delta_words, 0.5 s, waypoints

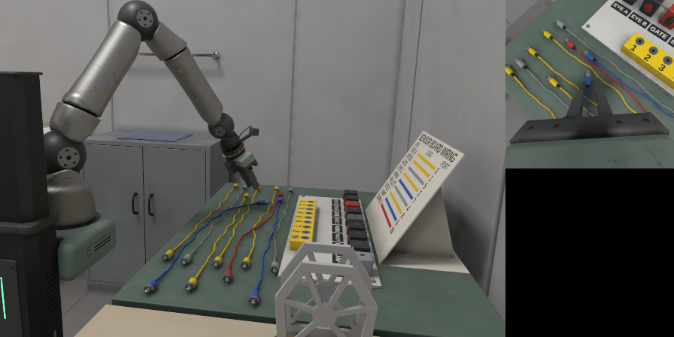R 7 334 1356, 43 85 31, 59 0 -81, 24. Base. Camera 413, 1 21 98, 100 -3 0

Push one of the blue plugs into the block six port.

R right 6 down 13 away 14 tipaway 1 cw 6 tipright 2
